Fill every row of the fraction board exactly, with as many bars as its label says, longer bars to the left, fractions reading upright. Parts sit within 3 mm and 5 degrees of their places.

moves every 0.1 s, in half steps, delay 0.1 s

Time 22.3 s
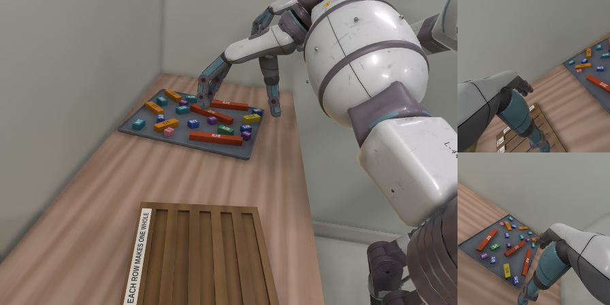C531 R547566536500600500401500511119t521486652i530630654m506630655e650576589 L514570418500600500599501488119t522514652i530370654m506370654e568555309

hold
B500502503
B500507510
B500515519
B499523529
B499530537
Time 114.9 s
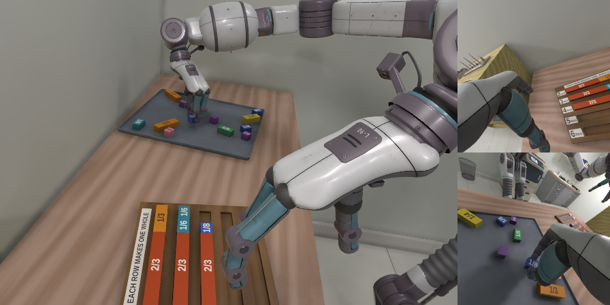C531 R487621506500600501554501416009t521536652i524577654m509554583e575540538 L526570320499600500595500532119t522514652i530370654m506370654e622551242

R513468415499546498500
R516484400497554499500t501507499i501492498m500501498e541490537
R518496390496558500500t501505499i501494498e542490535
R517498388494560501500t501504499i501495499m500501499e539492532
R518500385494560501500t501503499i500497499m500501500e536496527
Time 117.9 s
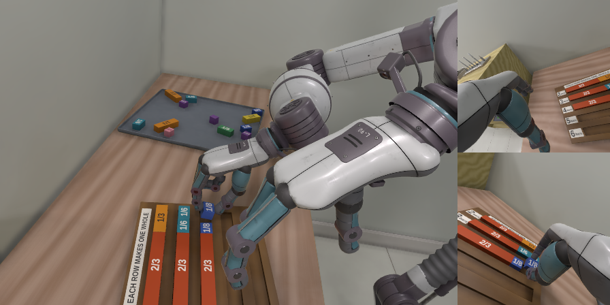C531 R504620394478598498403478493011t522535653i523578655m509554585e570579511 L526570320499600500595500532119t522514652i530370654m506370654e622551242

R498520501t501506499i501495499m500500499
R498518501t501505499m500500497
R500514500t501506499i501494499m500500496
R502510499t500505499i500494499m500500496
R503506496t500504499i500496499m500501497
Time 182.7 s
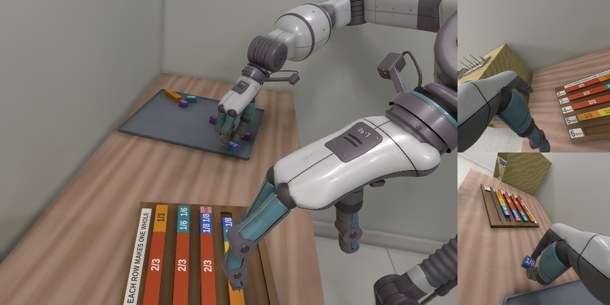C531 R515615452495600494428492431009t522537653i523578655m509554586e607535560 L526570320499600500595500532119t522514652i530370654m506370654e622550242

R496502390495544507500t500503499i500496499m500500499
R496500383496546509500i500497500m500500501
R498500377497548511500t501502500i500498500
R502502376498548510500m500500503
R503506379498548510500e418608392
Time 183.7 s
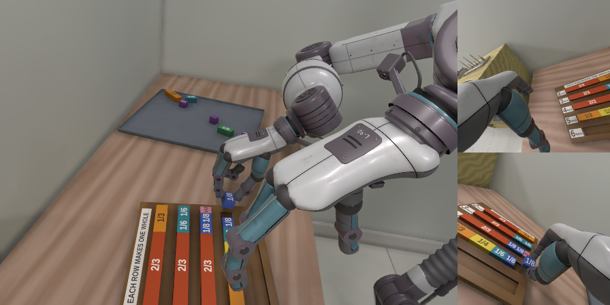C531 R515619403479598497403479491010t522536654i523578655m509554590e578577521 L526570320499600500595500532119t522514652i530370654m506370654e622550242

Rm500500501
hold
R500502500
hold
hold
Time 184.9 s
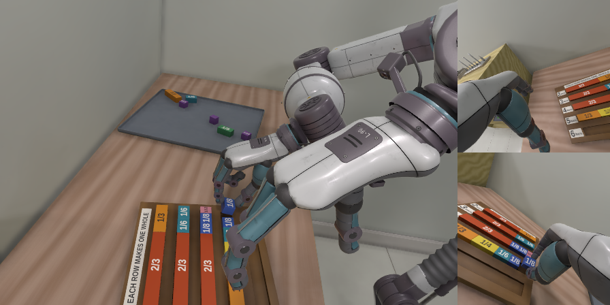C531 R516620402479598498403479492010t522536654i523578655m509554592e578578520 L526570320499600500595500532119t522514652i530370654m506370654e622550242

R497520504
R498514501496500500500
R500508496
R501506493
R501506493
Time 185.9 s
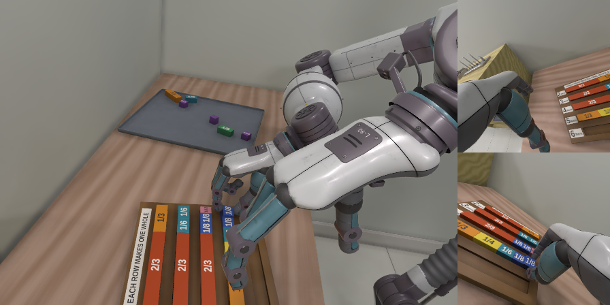C531 R516625401480598494402479493010t521537654i523579655m509554592e580580520 L526570320499600500595500532119t522514652i530370654m506370654e622550242

R496504500501500488500
R491506500502500481500t500501500i500498500e481484494
R489506501502500477500t500501500i500499500
R489506501503500479500t500499500i500500499
R493504499502500486500i500501500
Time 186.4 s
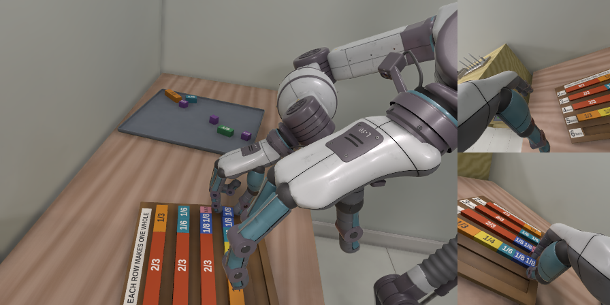C531 R515626402493600495401493493010t522536654i523579655m509554592e576577518 L527570320499600500595501532119t522514652i530370654m506370654e622550242

Rt500499500
Rt500498500i500502500
Rt500496500i499503500
Rt500495500i499504500
Rt500495500
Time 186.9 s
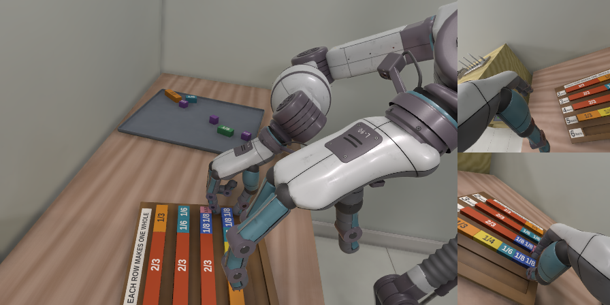C531 R515626401498600496400497493014t521534653i523582655m509554592e575577518 L526570320499600500595500532119t522514652i530370654m506370654e622550242

Rt500496500
R500494500
R500482500i500503500
R496464509500498500500t501500500
R492450524t500502500i500501500
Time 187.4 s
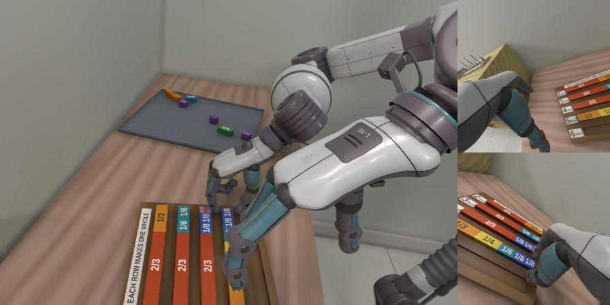C531 R515624402497600496400497493019t521530653i523584655m509554592e575576518 L526570320499600500595500532119t522514652i530370654m506370654e622550242

R487450545500494500500t500501500i500502500m500500501e508458543
R480462566500492500500i500501500e522450561
R473480588500490500500t500499500e538446575
R468494604499490498500e551448582
R463500613499488498500e558446583
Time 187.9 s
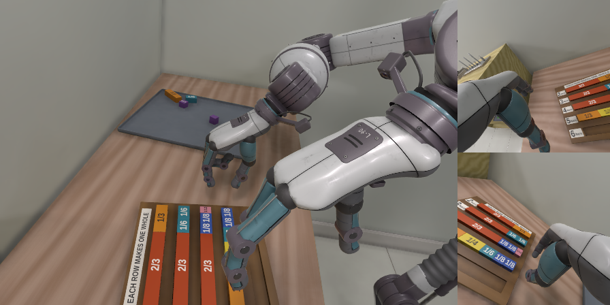C531 R510615416497600496401497486019t522530653i523586655m509554593e581564533 L526570320499600500595500532119t522514652i530370654m506370654e622550242

R462500614500488500500e560444577
R462498614500488500500e558442569
R463500613500488500500e556444561
R464500615500488500500
R463498613500488500500
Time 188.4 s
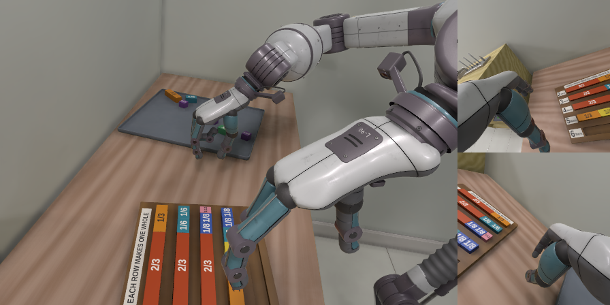C531 R501615445498600496403498476020t522530653i523586655m509554593e595551549 L526570320499600500595500532119t522514652i530370654m506370654e622550242

R464500615500488500500
R463500613500488500500
R464500615500488500500
R463500613500488500500
R463500613500488500500
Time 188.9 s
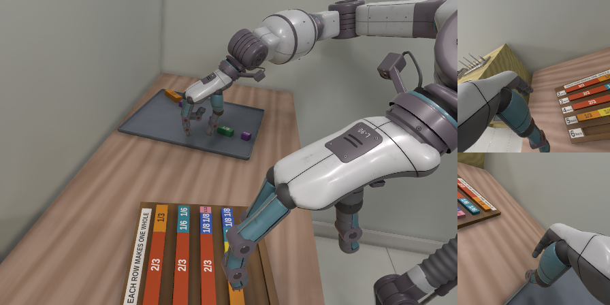C531 R492615473499600497406498466020t521530653i523586655m509554593e605542557 L526570320499600500595500532119t522514652i530370654m506370654e622550242

R463500613502488499500e515474512
R463498613502488499500e509478509
R463498613502488499500
R463500613500488500500
R463500613500488500500
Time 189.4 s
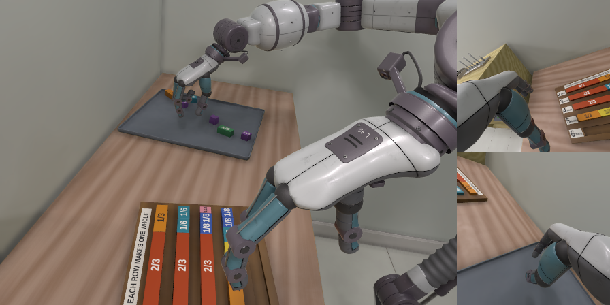C531 R482615501500600497410499456020t521530653i523586655m509554593e607538559 L526570320499600500595500532119t522514652i530370654m506370654e622550242

R463502613502488499500
R464502610503488501500
R463500613503488501500
R464500615504488500500e466512482
R463504613504486498500e454518472
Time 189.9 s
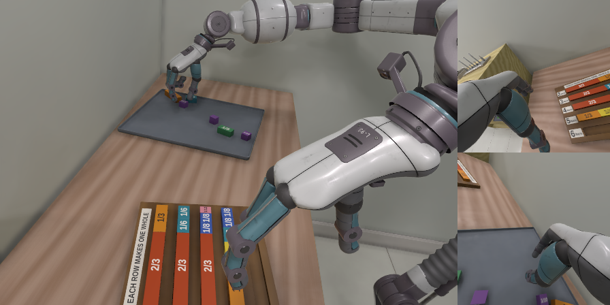C531 R473615530500600498415499447020t521530653i523586655m509554593e603541557 L526570320499600500595501532119t522514652i530370654m506370654e622550242

R463512613504486500500e444522466
R466524605503488501500e438528458
R468528595504490500500
R474528576504492500500
R482528557504494500500
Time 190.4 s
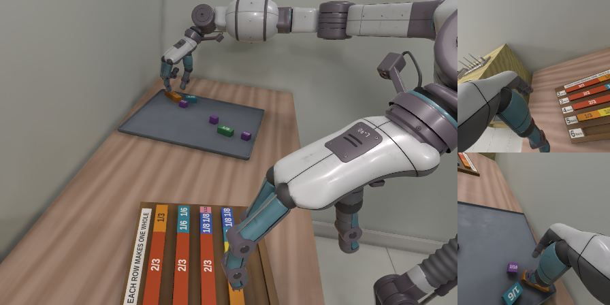C531 R464619556500600499421500438020t521530653i523586655m509554593e587547545 L526570320499600500595501532119t522514652i530370654m506370654e622550242

R489520535
R495510516
hold
R500500500502500499500
hold
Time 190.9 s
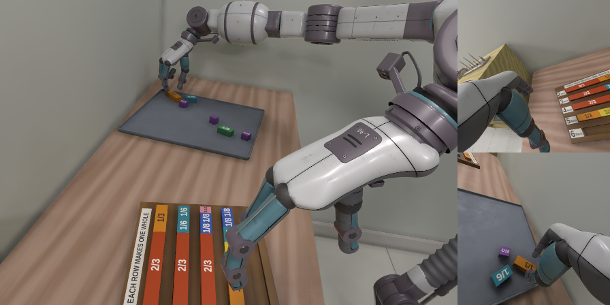C531 R463622562500600500423500437020t521530653i523586655m509554593e581548541 L526570320499600500595500532119t522514652i530370654m506370654e622550242

hold
R499512498
R500522500
R500526500
R500522500t500503500i500497500
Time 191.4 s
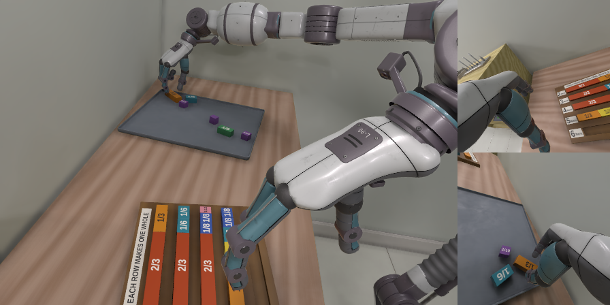C531 R462625562501600501423501437020t521530653i523586655m509554593e580550539 L526570320499600500595500532119t522514652i530370654m506370654e622550242

R500516500t500506500i500494500
R500512500i501494500
R500506500t500502500i500498500
R500504500t500506498i501493498m500500499
Rt500501500i500499500m499500500
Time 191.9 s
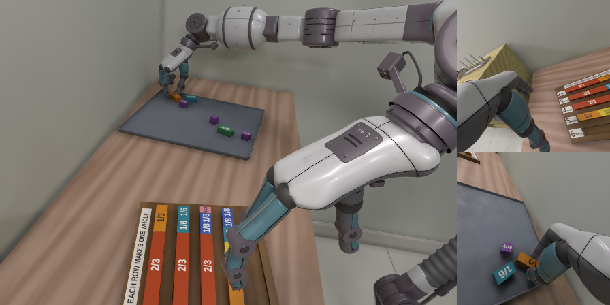C531 R462628562501600501423501437012t522535653i523580655m509554593e579551538 L526570320499600500595500532119t522514652i530370654m506370654e622550242

R500502500t500501500i500498500
Rt501506499i501493499m500500498
Rt501512497i502488496m501500496
Rt500509498i501490497
R500494500t500505499i500495499m500500496
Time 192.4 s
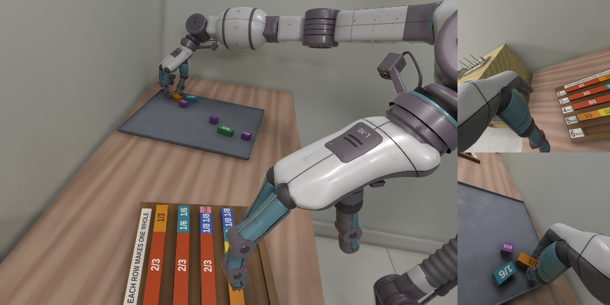C531 R462629562501600501423501437008t522537653i524577654m509554589e579551538 L526570320499600500595500532119t522514652i530370654m506370654e622550242

R500480500i500496499m500500496
R501462493500498500500t501504499m500500496
R504448478500492500500t501503499i501497499m500500496
R509452457500486500500t501502500i500498500e529478530
R513472437500480500500m499500500
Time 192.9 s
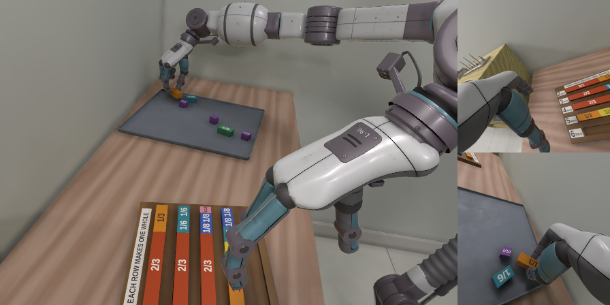C531 R463621560501600501425501434010t522536653i524578655m509555583e584547543 L526570320499600500595500532119t522514652i530370654m506370654e622550242

R516492418500472500500t500504499i500497499m500500501
R520500402498468501500t500503499
R522500394497464499500t500504499i500496499m500500501
R523500392497464499500t500503500m500500502e504502503
R521500388497464499500t501506499i501494499m500500501
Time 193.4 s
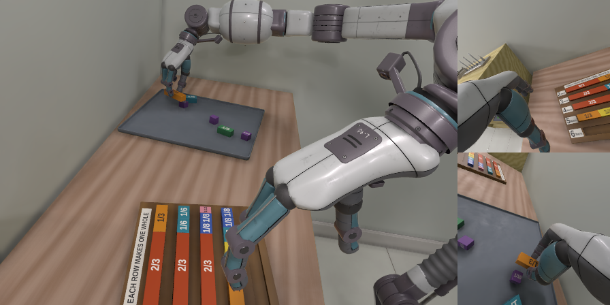C531 R468619537500600501444501417009t521536653i523578655m509554584e588548546 L526570320499600500595500532119t522514652i530370654m506370654e622550242

R522504390499464498500t501505499
R522510390499464498500t501504499i501496499
R521518391497464499500t500503499i500497499
R519524396497466499500t500502500m500500501e478516480
R517528406497468499500i500498500m500500502
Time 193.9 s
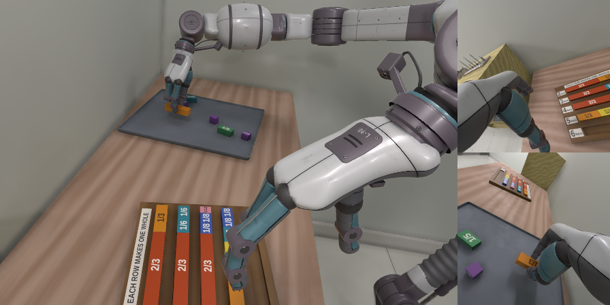C531 R473621510500600501471501404009t522536653i523578655m509554585e586551543 L526570320499600500595500532119t522514652i530370654m506370654e622550242

R515528423499474498500m500500503
R511526443499480498500m500500503
R505520466t500502499m500500503
R503516485500496500500
R502512499t500501500i500499500m500500501
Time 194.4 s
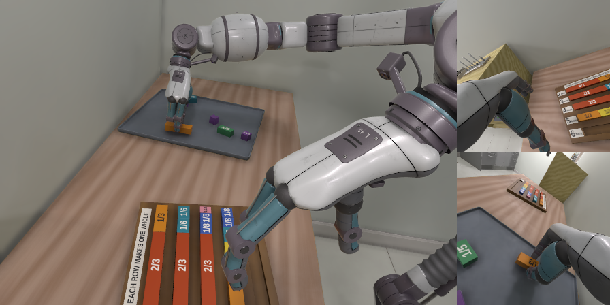C531 R476627495500600501488501401010t522536653i523579655m509554589e583555539 L526570320499600500595500532119t522514652i530370654m506370654e622550242

R501506502t500500501i500501500m500500498
Rm500500498
Rt500499500i500501500
Ri500501500
Rt500498500i500502500
Rt500495500i499505500
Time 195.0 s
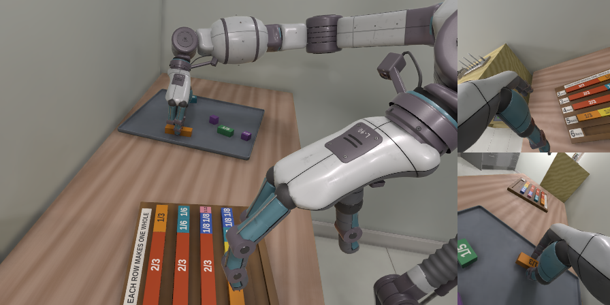C531 R476629495500600501489501401012t521535654i523580655m509554588e583555539 L526570320499600500595500532119t522514652i530370654m506370654e622550242

Rt500494499i499507499m500500502
Rt500496499i499505499m500500503
Rt500499500i500502500
Rm500500503
hold
hold
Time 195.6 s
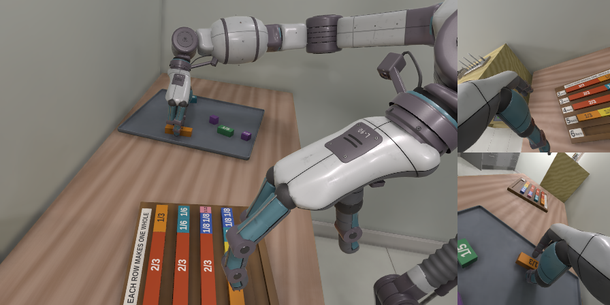C531 R476629495500600501489501401020t521530654i523586655m509554592e583555539 L526570320499600500595500532119t522514652i530370654m506370654e622550242

hold
R500486500
R500470500
R500452500500508500500
R502446499500520500500
R500448500500534500500e532468536
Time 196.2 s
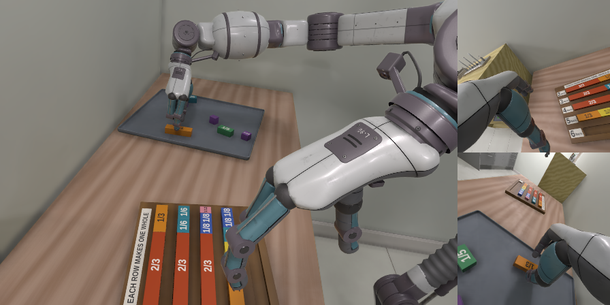C531 R476621495500600501483501402020t521530654i523586655m509554592e585552542 L526570320499600500595500532119t522514652i530370654m506370654e622550242

R501460502498544501500e538470539
R501476502498556501500e546470542
R500490500498564501500
R500498500500568500500
R502500499501568502500
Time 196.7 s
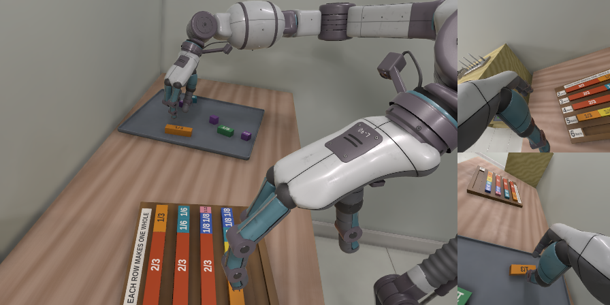C531 R476615495501600501439501421020t521530654i523586655m509554592e595545551 L526570320499600500595500532119t522514652i530370654m506370654e622550242

R502500499499568503500
R502500499499566503500
R500502500499566503500e522498513
R500502500501568502500
R500504500501570502500
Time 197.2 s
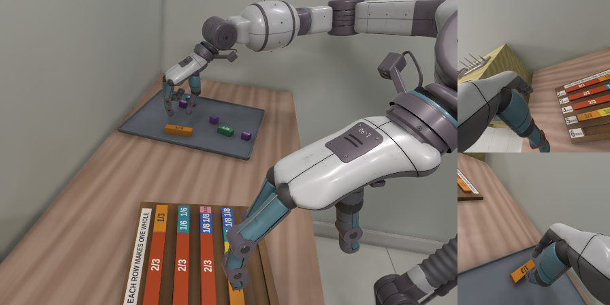C531 R477615495501600500406501467020t521530654i523586655m509554592e601542556 L527570320499600500595500532119t522514652i530370654m506370654e622550242

R500500500501570502500
R500502500503568501500
R500500500503568501500
R500502500503570501500
R500502500502570499500
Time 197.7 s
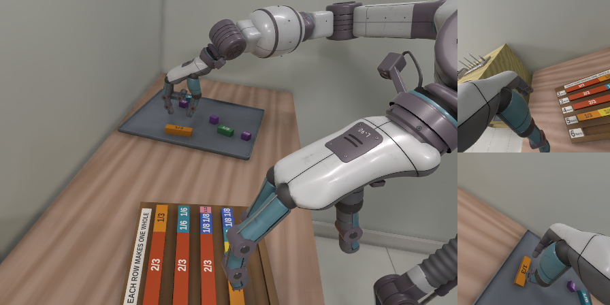C531 R477615495500600499403500525020t521530654i523586655m509554592e599547553 L526570320499600500595500532119t522514652i530370654m506370654e622550242

R500504500502568499500
R499502498502568499500
R501502497502570499500
R499502498504570498500e446528451
R500502500504570498500e443518450
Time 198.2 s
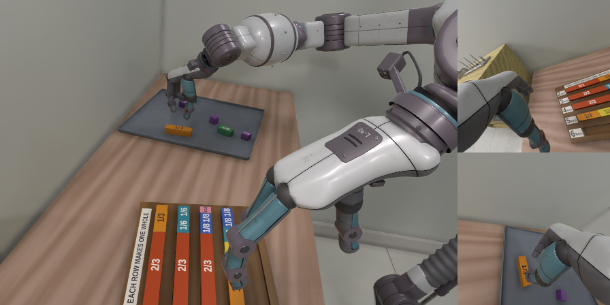C531 R477615495499600499434500575020t521530654i523586655m509554592e589555544 L526570320499600500595500532119t522514652i530370654m506370654e622550242

R500502500504568498500
R502508499504568498500
R501516497501568497500e449532440
R501524497501564497500
R500528500503556496500
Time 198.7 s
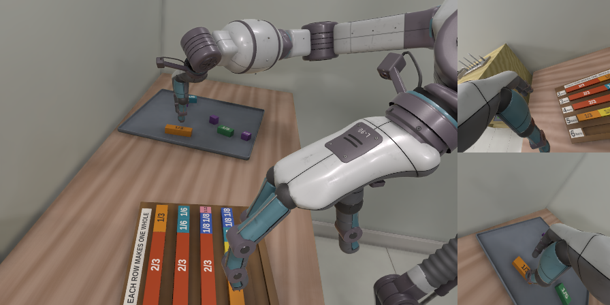C531 R477617495499600499485501599020t521530654i523586655m509554592e577561532 L526570320499600500595500532119t522514652i530370654m506370654e622550242

R502530499503544496500
R502526499502532499500
R502516499502516499500
R502506499502506499500
hold
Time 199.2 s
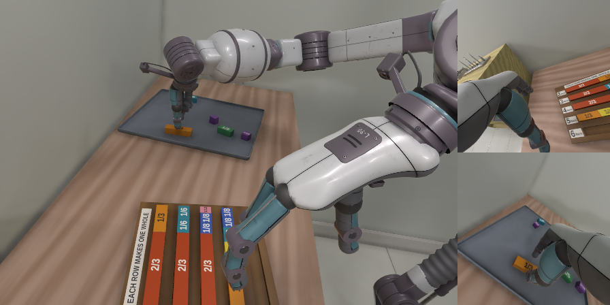C531 R477622495500600501509499600020t521530654i523586655m509554592e573566525 L526570320499600500595500532119t522514652i530370654m506370654e622550242

R500502500
hold
R498506501
R497516499498498501500
R498526501
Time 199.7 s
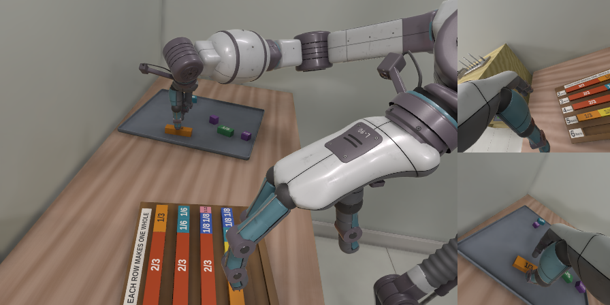C531 R476623495500600500509500600020t521530654i523586655m509554592e573566524 L526570320499600500595500532119t522514652i530370654m506370654e622550242

R500526500
R500522500t500505500i500495500
R500514500t500507500i500493500
R500510500t500502499i500497499
R500504500t500508498i501492498m500500499
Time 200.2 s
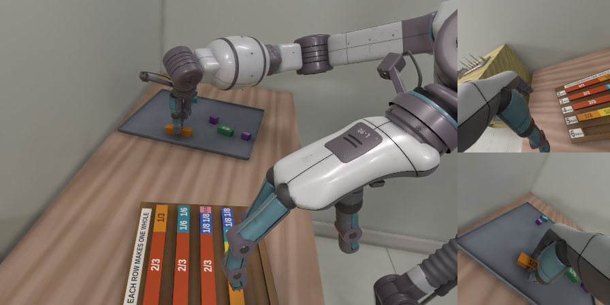C531 R476628495499600500508500600012t521535654i523581655m509554592e574568524 L526570320499600500595500532119t522514652i530370654m506370654e622550242

R500504500t500501500i500498500m499500501
Rt500504499i500496499m499500500
Rt502513497i502488497m500500497
Rt502519494i503481494
Rt502516495i503485495m500500496
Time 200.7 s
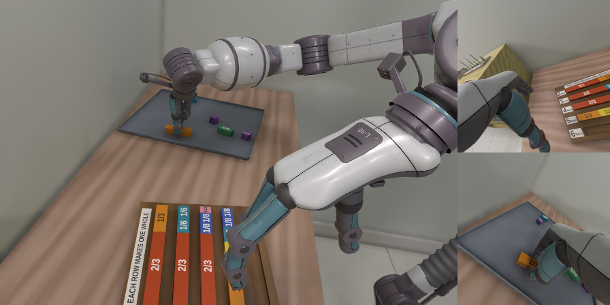C531 R476629495499600500508500600008t521538653i524577654m509554590e574568523 L526570320499600500595500532119t522514652i530370654m506370654e622550242

R500498500t501513496i502487496m500500496
R500488500t501511497i501489497m500500496e496488505
R500472500i501489497m500500496
R505456488500496500500m500500496
R511448469500490500500t502510498i502490498m500500496
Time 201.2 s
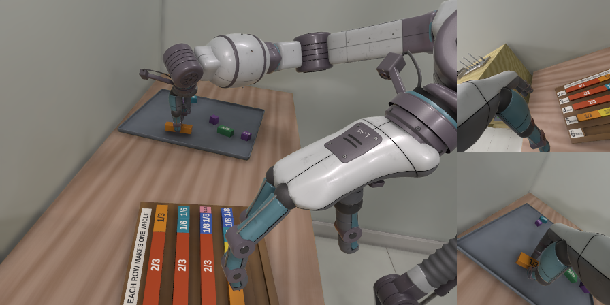C531 R477624494499600500508500600008t521538652i523578654m509554584e574566525 L526570320499600500595500532119t522514652i530370654m506370654e622550242

R520448447500482500500i501491498m500500496e494474510
R526456428502474499500t501509498e492466511
R533474411501468497500t501506499i501493498m500501498e491476505
R537490400501466497500t501504499i501495498m500501498e493494495
R540500394499464498500t501503499i501497499m500501500e492506488
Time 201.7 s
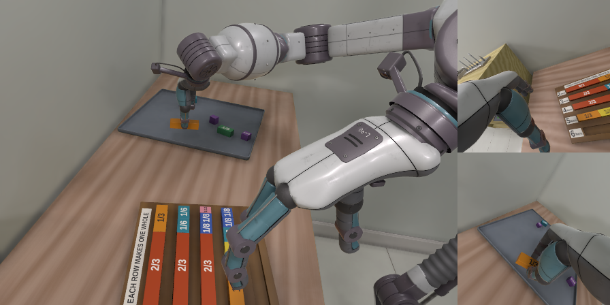C531 R484615476500600501485499599009t521537653i524578654m509555579e572561526 L527570320500600500595500532119t522514652i530370654m506370654e622550242

R539498392500462500500t501503499i500498499m500500502e492510484
R541500391500462500500t500505499i500495499m500500503e487512480
R541500391503462501500t501509498i501491498m500500501e485512474
R541502391502464499500t501511497i502489497m500500499e483512471
R539498392503464501500m500500498e481510467
